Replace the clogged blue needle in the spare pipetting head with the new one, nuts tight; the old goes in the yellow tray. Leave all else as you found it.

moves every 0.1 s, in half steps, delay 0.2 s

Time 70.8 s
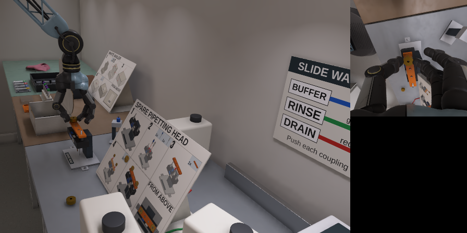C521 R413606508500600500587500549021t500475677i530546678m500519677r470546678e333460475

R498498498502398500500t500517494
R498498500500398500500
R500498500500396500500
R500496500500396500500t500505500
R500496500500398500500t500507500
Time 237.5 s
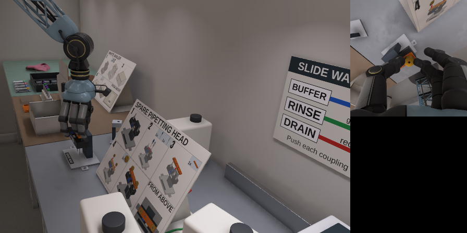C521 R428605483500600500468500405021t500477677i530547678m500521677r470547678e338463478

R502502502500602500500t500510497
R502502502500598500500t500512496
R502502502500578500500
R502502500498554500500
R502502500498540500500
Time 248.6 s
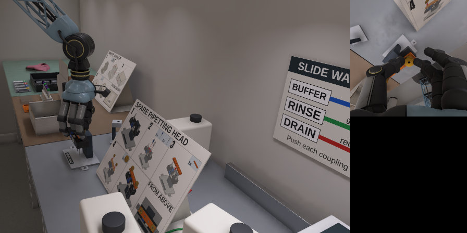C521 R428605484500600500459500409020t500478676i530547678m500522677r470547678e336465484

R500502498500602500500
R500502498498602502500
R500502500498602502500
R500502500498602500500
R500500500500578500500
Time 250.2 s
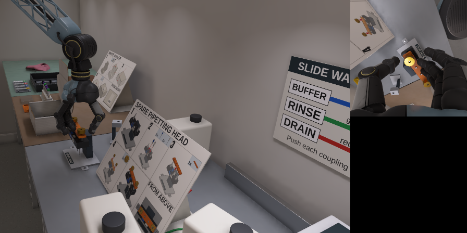C521 R428606484499600500401499510049t500462675i530547678m500534677r470547678e333472501

Rt500504501m500497501
Rt500503500
hold
hold
R500498500500460500500
R500498500500420500500
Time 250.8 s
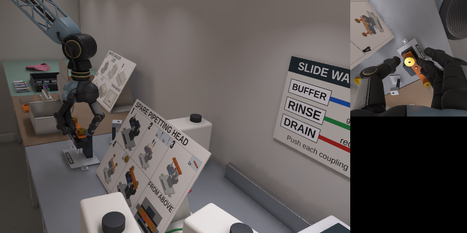C521 R428606483499600500401499510041t500467676i530547678m500531678r470547678e333472501

R500496500500398500500
R500496500502396500500
R500496502502396500500
R500498500502398500500
R498500502500398500500
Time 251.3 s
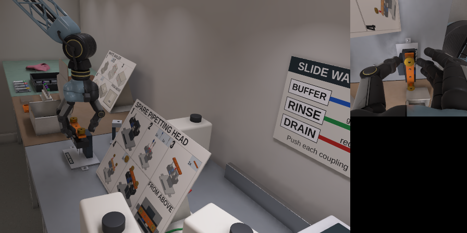C521 R428605484500600500418499443040t500467676i530547678m500530678r470547678e335467490

R498500500500398500500
R498500498502398500500
R500498498502398500500
R498498500502396500500
R498500502500396500500
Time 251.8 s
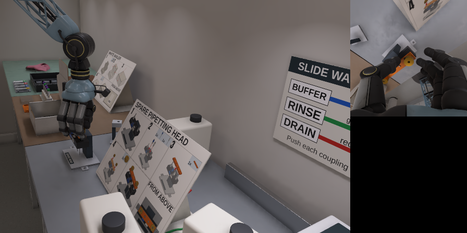C521 R428605483500600499493499400040t500467676i530547678m500530678r470547678e337464479

R498500500502398500500
R500500498502398500500
R500498498502398500500
R500500498500396500500
R498500498500396500500
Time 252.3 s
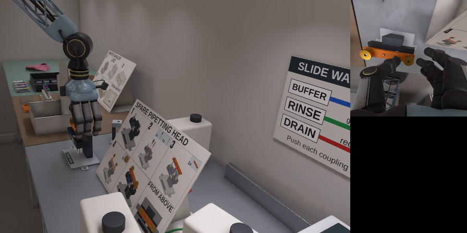C521 R427605484501600500568499427040t500467676i530547678m500530678r470547678e339462471

R498500498500398500500
R500498498502398500500
R502498500502398502500
R502500498500398502500
R500500500500398500500
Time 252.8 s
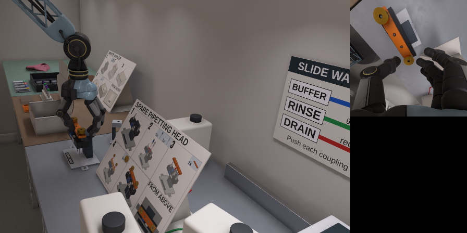C521 R427605483501600500599499517040t500467676i530547678m500530678r470547678e342461458

R498500500502396500500
R500500498502396500500
R502500498502398500500e516508451
R500500500500398500500
R500500500500398500500
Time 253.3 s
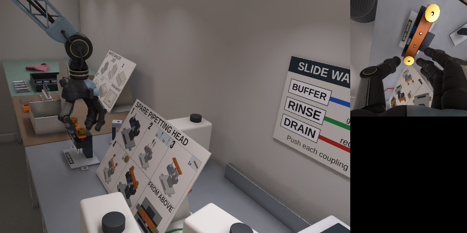C521 R427605483500600500555499583040t500467676i530547678m500530678r470547678e345462450

R500500500500398500500
R502500500502398500500
R502498500502396500500
R500500500500396500500
R500500500500398500500
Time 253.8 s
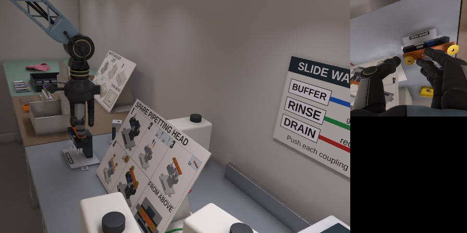C521 R427605483500600500470500595040t500467676i530547678m500530678r470547678e348464439

R500500500500398500500
R502500500500398500500
R500502502500398500500
R500502502500398500500
R500504500500396500500e520530447
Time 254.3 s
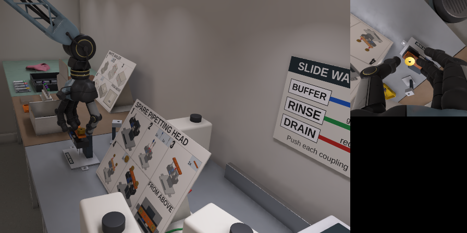C521 R428605483500600500406500535040t500467676i530547678m500530678r470547678e352468428

R500502500502398500500
R500502500502422502500
R500500500500460500500
hold
hold
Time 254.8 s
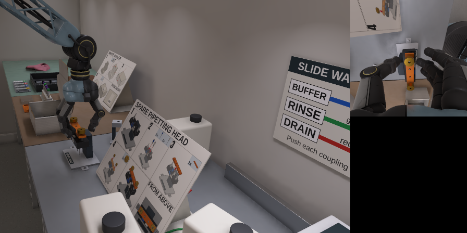C521 R428606483499600500413499450040t500467676i530547678m500530678r470547678e357475416

hold
Rt500512500m500488500
Rm500483496
Rm500483495
Rm500481493
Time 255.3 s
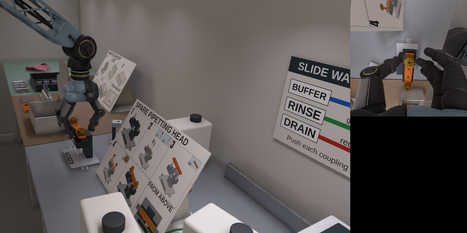C521 R428606483500600499414500449037t500469676i530547678m500529678r470547678e356475416

Rt500506500m500481493
Rt500509499
Rt500512498m500482493
Rt500514497
Rt500516495
Rt500516493
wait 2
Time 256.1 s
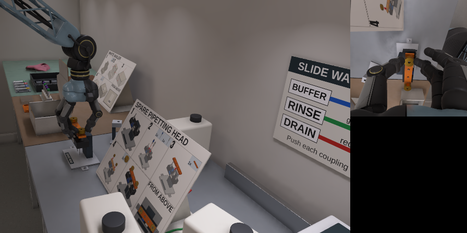C521 R428606483500600500414500449021t500479677i530547678m500523678r470547678e356475416

hold
R498500500500540500500
R496500502502580500500
R496500502502602500500
R498500502500604500500
R498500502500604500500
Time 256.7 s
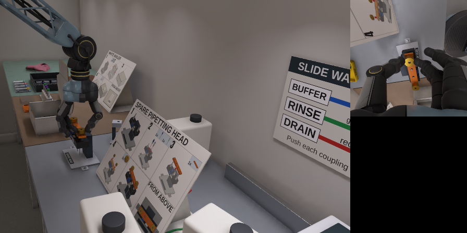C521 R428606483500600500402500481021t500479676i530547678m500523678r470547678e355473420

R498500504500604500500
R500500502500604500500
R500500504498604500500
R500500504498604500500
R502500504500604500500
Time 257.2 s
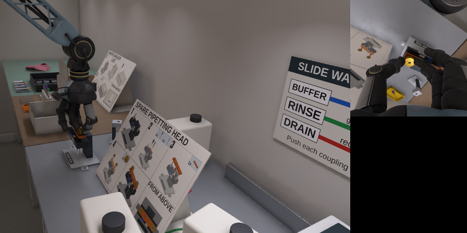C521 R427606483500600500431500572021t500479676i530547678m500523678r470547678e350466433

R502500504500604498500
R502500504498602498500
R504500504498602500500
R504502502500604500500
R504500502500604498500
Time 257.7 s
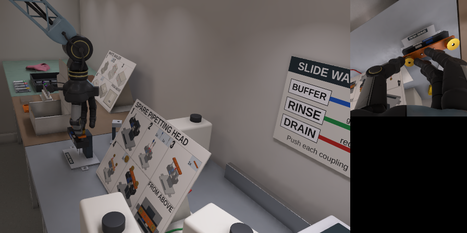C521 R426606483500600500513500599021t500479676i530547678m500523678r470547678e346463445

R504500502498604498500
R504502500498604500500
R506502500498604500500
R506502498498604500500
R504502498498604500500
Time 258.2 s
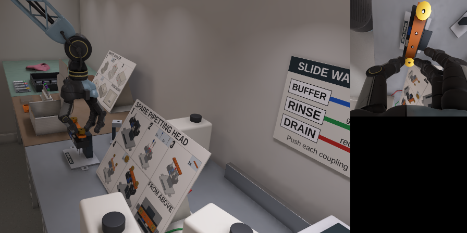C521 R426606484500600500586500551021t500479676i530547678m500523677r470547678e343462456

R504502498500602500500
R504502496498602500500
R502502496498604500500
R502502496498604500500
R502502496498604500500
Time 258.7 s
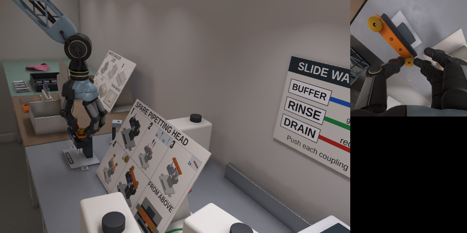C521 R427606484500600500593500464021t500479676i530547678m500523677r470547678e341462466

R500502496498604500500
R500502496498604500500
R500502496498604500500
R498502496498604500500
R498502496498604500500e493508536
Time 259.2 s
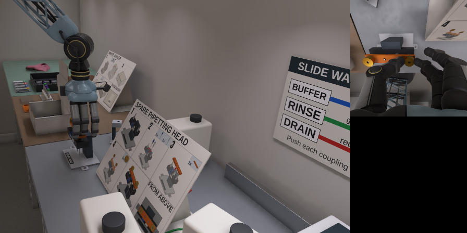C521 R428606484500600500530500405021t500479676i530547678m500523677r470547678e338464477

R498502496500604500500
R498502496500604500500
R496502498498602500500
R496502500498602502500
R496502500500604502500
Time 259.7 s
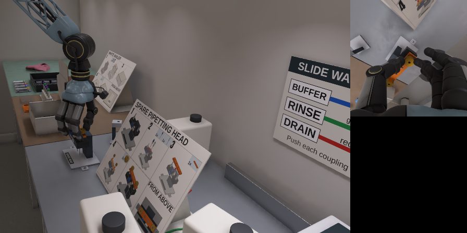C521 R428606484500600500444500417021t500479676i530547678m500523677r470547678e336466486

R496502500500604500500
R498502500498604500500
R498502502498602500500
R498502502500578502500
R498502504500540500500
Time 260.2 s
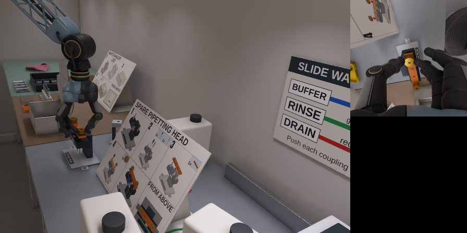C521 R428606483500600500400500493021t500479676i530547678m500523678r470547678e334471498

hold
hold
R500502504
Rt500486500m500510500
Rt500482499m500511499
Rt500483498
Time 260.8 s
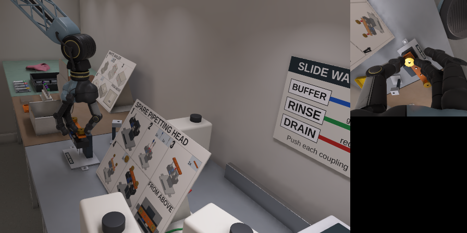C521 R428606483500600500401500511021t500479676i530547678m500523678r470547678e333472500

Rt500487499m500508500
Rt500499500m500501501
Rt500504501m500498501
Rm500496501
Rt500504501
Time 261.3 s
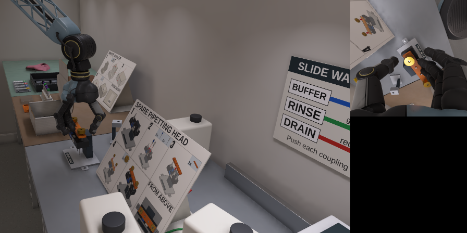C521 R428606484500600500401500510047t500463675i530547678m500533678r470547678e333472501

hold
hold
R500498500500460500500
R500498500500420500500
R500496500502398500500
R498498500502398500500
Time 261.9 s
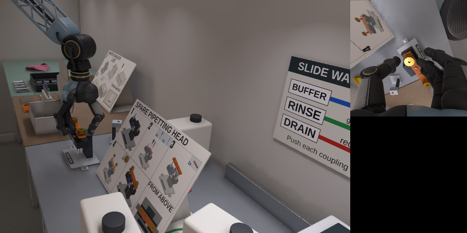C521 R428606484500600500400500493041t500467676i530547678m500531678r470547678e334470497

R500496502500398500500
R498498500500398500500
R500498502500396500500
R498500500502396502500
R500500500502398500500
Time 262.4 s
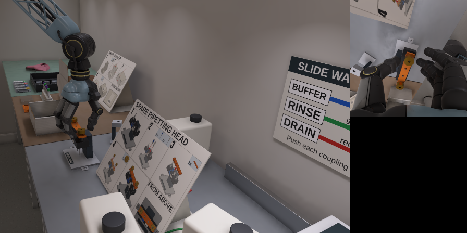C521 R428605484500600500436500423040t500467676i530547678m500531678r470547678e335466488

R500500500502398500500
R498498500502398500500
R498500500500398500500
R498500498500398500500
R498498498502398500500
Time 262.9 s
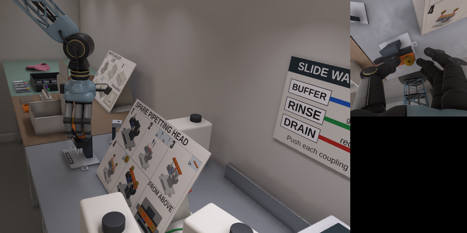C521 R427605484500600500529500404040t500467676i530547678m500531678r470547678e338463475

R500498498502398500500
R500500498502398500500
R500500500500398500500
R500500498500398500500
R500500498500398500500
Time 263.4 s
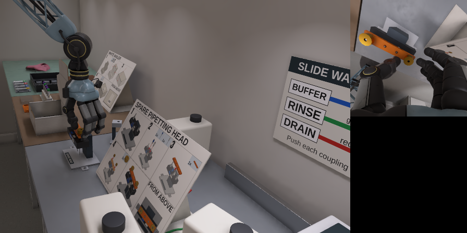C521 R427605484500600500593500463040t500467676i530547678m500531678r470547678e341461465

R500500498502398502500
R500498500502398502500
R500498498500398500500
R500500500500396500500
R500500500502396500500
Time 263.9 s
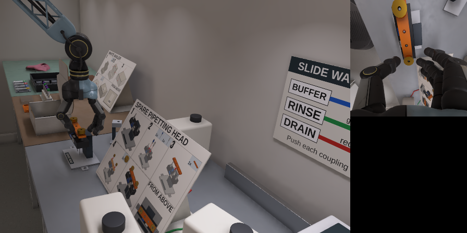C521 R427605483500600500591500541040t500467676i530547678m500531678r470547678e343461457

R502500498502398500500
R500500498500398500500
R500500500500398500500
R500500500500398500500
R502500498502398500500
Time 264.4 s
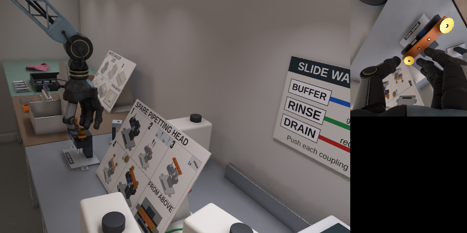C521 R427605483501600500515500599040t500467676i530547678m500531678r470547678e346463444

R502500500502398500500
R502500500500398500500
R500500500500398500500
R500498500500398500500
R500500500500398500500e520522447
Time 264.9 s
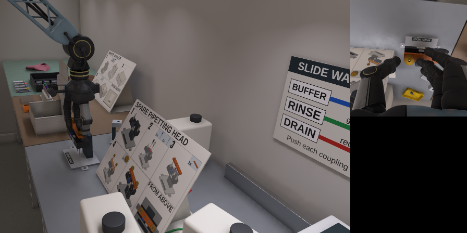C521 R427605483500600500432500574040t500467676i530547678m500531678r470547678e350466434

R500502500500398500500
R500502500502398500500
R500502502502398502500
R500502502500398500500
R500502500500422500500
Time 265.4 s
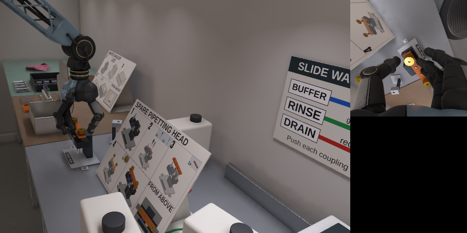C521 R427605483500600500400500502040t500467676i530547678m500531678r470547678e354470423

R498502500500460500500
hold
R500500502
hold
Rt500512500m500489501
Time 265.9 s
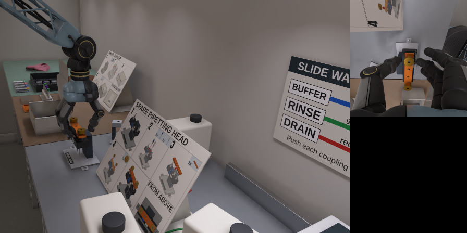C521 R427606483500600500413500450040t500467676i530547678m500531678r470547678e356475417

Rm500484496
Rm500483496
Rm500481493
Rt500506499m500481493
Rt500509499
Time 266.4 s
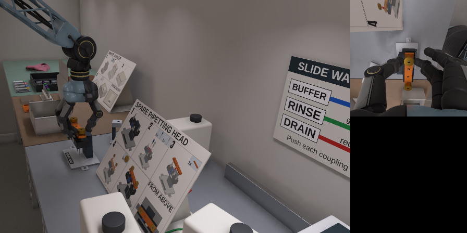C521 R427606483500600500413500451024t500476676i530547678m500523678r470547678e357475417

Rt500513498
Rt500515496
Rt500517495
Rt500518493
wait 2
R498500500500506500500
R498500500500540500500
R498500500500576500500
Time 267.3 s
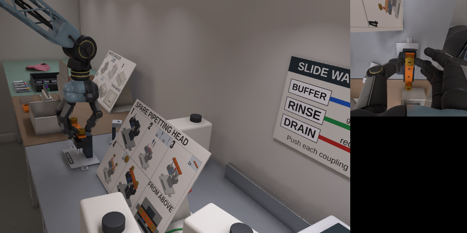C521 R428606483500600500412500452022t500479677i530547678m500524678r470547678e357475417

R498500500500598500500
R498500500500604500500
R498500500500604500500
R498500500500604500500
R498500502500602500500
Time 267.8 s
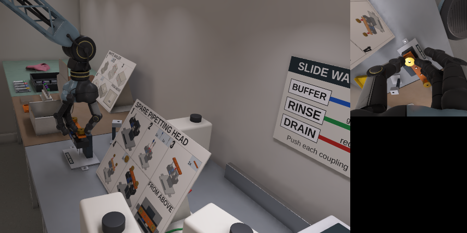C521 R428606483500600501402500519022t500479677i530547678m500524678r470547678e354470425

R498500502498602500500
R500500502498602500500
R500500502500604500500
R500500502500604500500
R500500504500602500500
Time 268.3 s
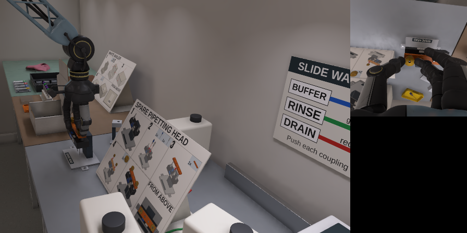C521 R427606483500600500461500592022t500479677i530547678m500524678r470547678e349464438

R502500504498602500500
R502500504498602500500
R502500504498602500500t500500499
R502500502500602498500t500500498
R502502502500604498500t500502497
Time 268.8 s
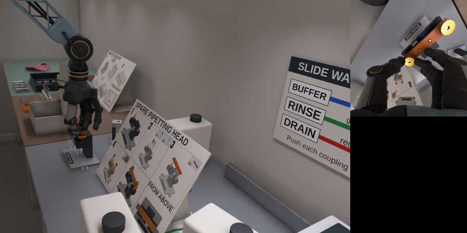C521 R427606483500600500547500588022t500478677i530547678m500524678r470547678e345462449

R500502498498604500500t500506496
R500500498498602500500t500511496
R500500498498602500500t500514496
R498500498500602500500
R498500500500602500500
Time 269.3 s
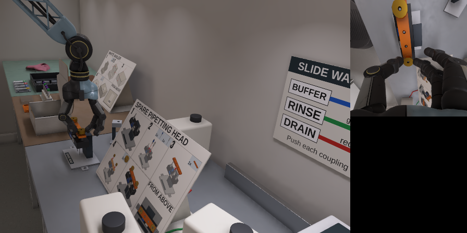C521 R427606484500600500596500527022t500475676i530547678m500521677r470547678e343462458

R498500500498602500500t500506500
R500500500498602500500t500509500
R500500500498602500500t500511500
R498500500500574500500t500515498
R498502500500536500500t500517496
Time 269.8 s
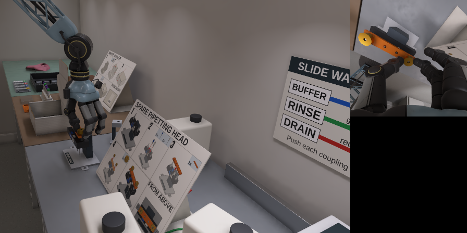C521 R427606484500600500581500441022t500476677i530547678m500521677r470547678e340462469

Rt500518493
hold
hold
R500502498500514500500t500500497
R500500498500532500500t500500496
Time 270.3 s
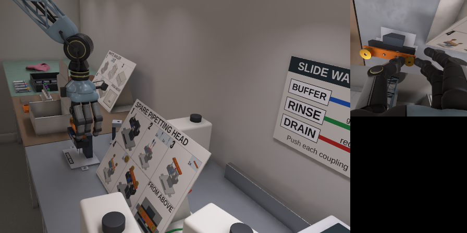C521 R427606484500600500564500423021t500479677i530547678m500524678r470547678e339462472

R500500498498540500500t500501495
R498500502498540500500t500505494
R498500502500540500500t500510495
R498498504500542500500t500514496
R498498502500542500500e497502510
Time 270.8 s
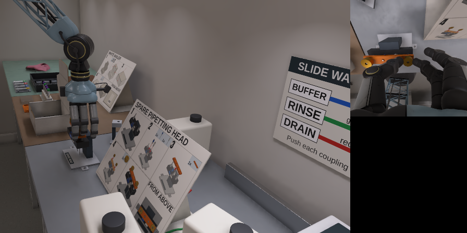C521 R428606483500600499537500407021t500475674i530547678m500520677r470547678e339463476

R498498504500540500500t500505503
R498500502500540500500t500507504
R498500502500542500500t500509504
R498502502500542500500t500512502
R498502502500542500500t500514498
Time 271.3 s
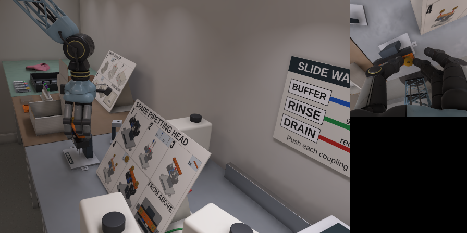C521 R428606484500600500501500400021t500477679i530547678m500521677r470547678e338464480

R498504502500540502500t500514493
R498506502498540502500
R498504500498530500500
R498502500498520500500
R498502500500514500500
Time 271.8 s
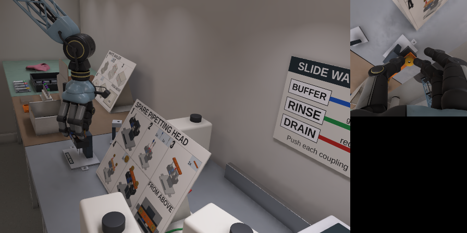C521 R428606484500600500468500405020t500479678i530547678m500522677r470547678e337465484

R498502502500514500500
R498500502500514500500
R498502500500514500500
R498502500500514500500
R498500500500514500500
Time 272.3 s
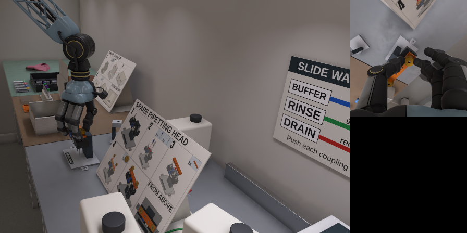C521 R428606484500600500457500410020t500479678i530547678m500522677r470547678e337466485

R498502502500514500500
R498502502500514500500
R498502502500514500500
R500502502500514500500
R500500500500514500500
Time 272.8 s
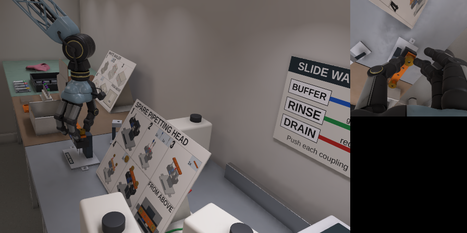C521 R428606484500600500446500416020t500478678i530547678m500522677r470547678e336466487

R500500500500496500500
hold
hold
hold
hold
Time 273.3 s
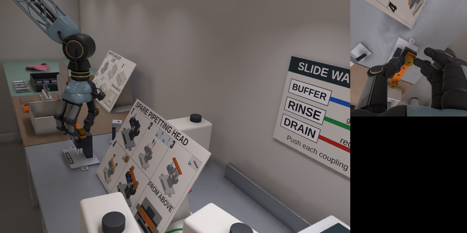C521 R428606484500600500446500416020t500479678i530547678m500522677r470547678e336466487

Rt500481499m500512500
Rt500483498m500511499
Rt500485497
Rt500490499m500507500
Rt500499500m500501501
Rt500503501m500498502
Rt500505500m500497501
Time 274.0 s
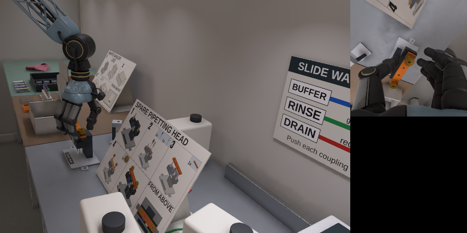C521 R428606484500600500446500416048t500462676i530547678m500533677r470547678e336466487

hold
hold
R500484500t500487499i500563489m500514499r500563489
R500468500500498500500i500575481r500576481
R500454500500494498500t500488499i500564479
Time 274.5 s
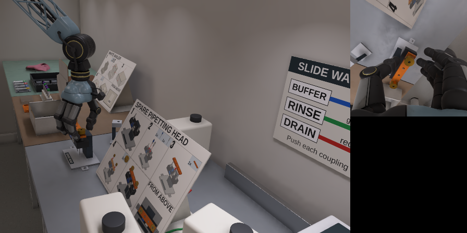C521 R428605484500600500445500416045t500465676i530558680m500533678r470558680e336466487

R498448500500486496500i500524487r500523487
R496432500503472484500t500497499i500509493r500509492e446456474
R492418497506460472500i500505496e421436454
R486414497505456462500r500505496
R484424495503460456500
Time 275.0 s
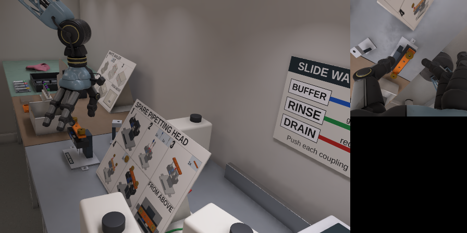C521 R427590484510599503462506408069t500453675i530622659m500545677r470623658e325456481

R484432497501464454500
R478438494501466456500
R469452492497470460500
R459466489495472464500
R455472491495472465500
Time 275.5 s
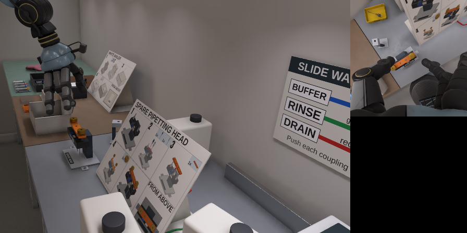C521 R423573482543589512497514401070t500452674i530624657m500545677r470625657e301442463

R459480487494476471500
R469494488493482481500
R476506494493488489500
R478512496494490494500
R479512492494490494500
